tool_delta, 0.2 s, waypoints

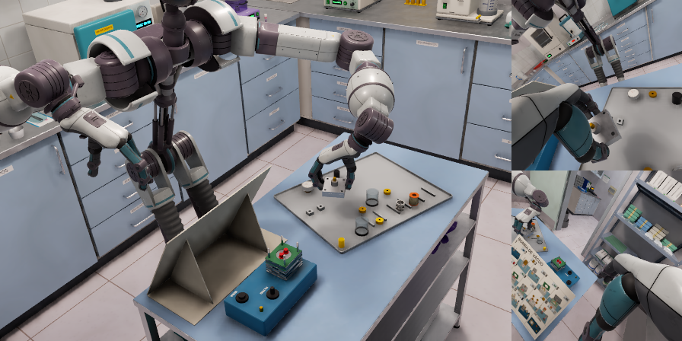R -362 611 1003, 0 100 1, 93 0 -37, 119, tips 21 -14 152, 30 130 154, 6 130 155. L 169 934 1385, 0 100 1, 97 1 -24, 62, tips 22 -16 153, 33 -98 154, 9 -98 154. Base. Camera 1075, -5 53 85, 100 8 0

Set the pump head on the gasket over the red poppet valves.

R500500499500500500500t500500500i500500500m500500500 L408465480500499514485t502475497i499512498m500513497 B500501500
